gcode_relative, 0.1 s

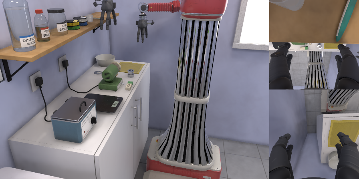R 420 -375 978, 0 0 -100, 0 100 0, 126, tips 18 -74 147, 18 74 147, -18 74 147, -18 -74 147. L 542 42 1156, 0 0 -100, 0 -100 0, 126, tips 18 74 147, 18 -74 147, -18 -74 147, -18 74 147. Camera 22 1452 1460, 22 -87 -45, -97 -24 0

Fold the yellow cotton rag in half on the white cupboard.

T1 G91 G1 X-0.2 Y-0.3 Z-0.4
T2 G91 G1 X-0.1 Y-0.4 Z-0.4
